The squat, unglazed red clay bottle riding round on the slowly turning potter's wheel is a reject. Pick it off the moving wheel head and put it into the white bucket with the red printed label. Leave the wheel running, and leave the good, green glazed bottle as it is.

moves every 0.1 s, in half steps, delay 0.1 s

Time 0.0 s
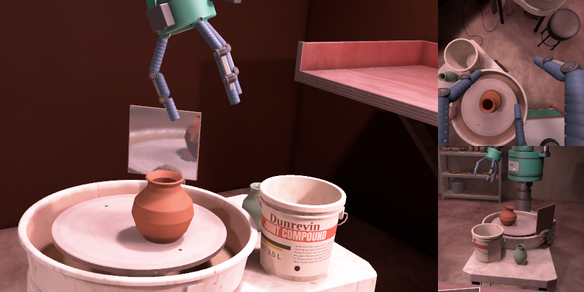C518 R503563499540591488540470413128e407389483

hold
R498502504502502500500
R493506509504506500500
R486514519510514499500
R477520530516522498500
R472524537520526498500
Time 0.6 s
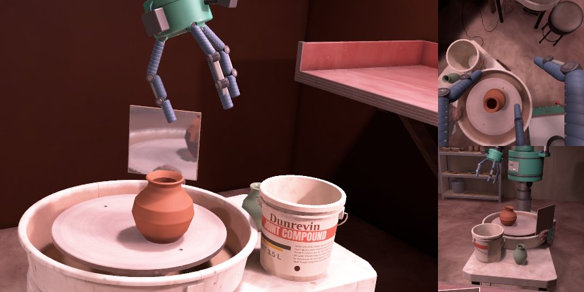C518 R500566503540591490530477408128e406391484

R470528541520526500500
R470530541520526500500
R470530539520526500500
R470532541522528500500
R470536543522528502500
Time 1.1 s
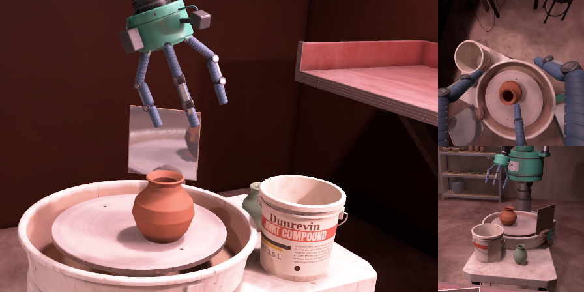C518 R493573513539592497507493401128e404395487

R468542543520528504500
R469548545518528506500
R469556545517528510500
R469566547517526514500
R474570540510520517500
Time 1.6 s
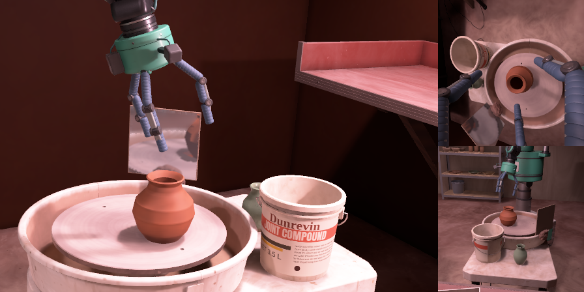C518 R484587526533594503479510403128e404404493

R483560528506512517500e556530538
R488554523502508516500
R490542515503504514500e544528525
R495532512501500512500
R498516504
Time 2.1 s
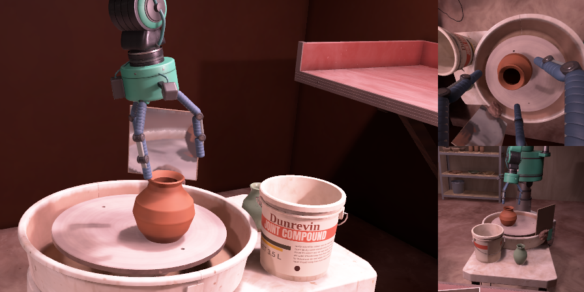C518 R480602533518598503468509406128e419414504

R500506502500500502500
hold
hold
R500508502
R502516504
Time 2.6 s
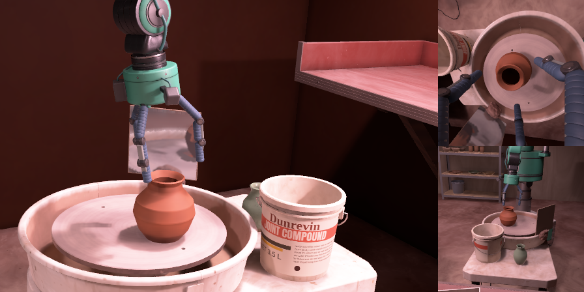C518 R480603533517598503468509406128e420414504

R505524507
R508526505500500500460
R506520503500500500460
R502514500500500500460
R500506500
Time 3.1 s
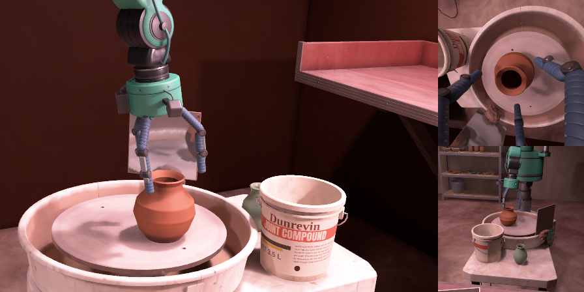C518 R481610534517599503468508406128e423420506

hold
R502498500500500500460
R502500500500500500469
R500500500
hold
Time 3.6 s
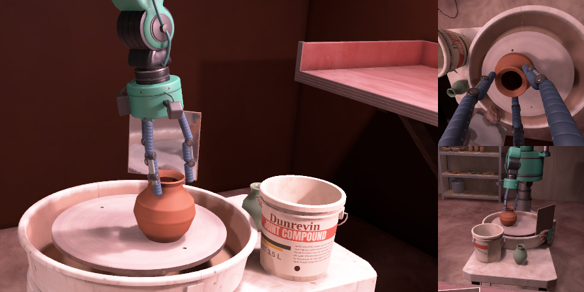C518 R482610534517598503468509406072e423420506

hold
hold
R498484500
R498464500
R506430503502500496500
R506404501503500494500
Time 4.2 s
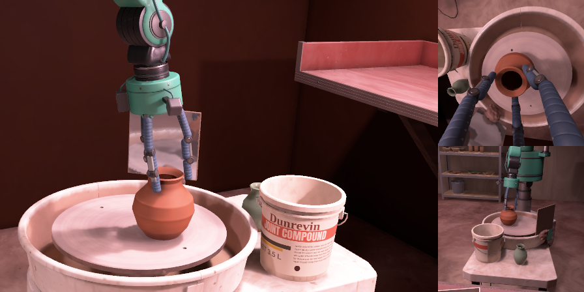C518 R481607534517598503468508406073e422418506

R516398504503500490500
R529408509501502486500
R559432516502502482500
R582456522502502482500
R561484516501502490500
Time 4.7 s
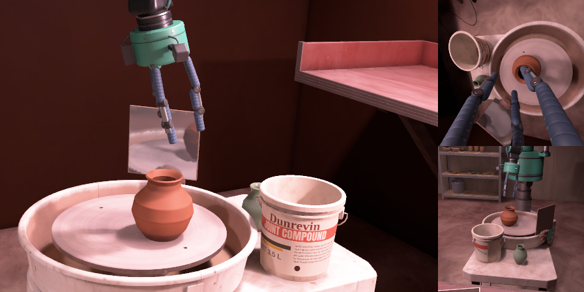C518 R489582536529596506469515406062e411402500

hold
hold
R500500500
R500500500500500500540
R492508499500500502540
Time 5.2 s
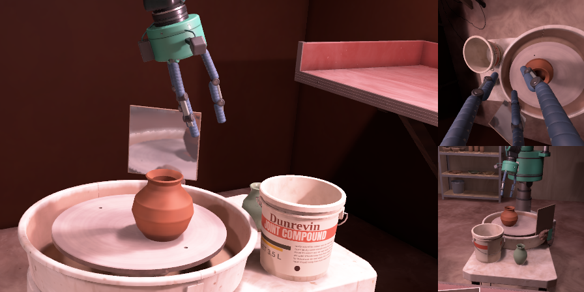C518 R497580538533594506469517407062e411404500

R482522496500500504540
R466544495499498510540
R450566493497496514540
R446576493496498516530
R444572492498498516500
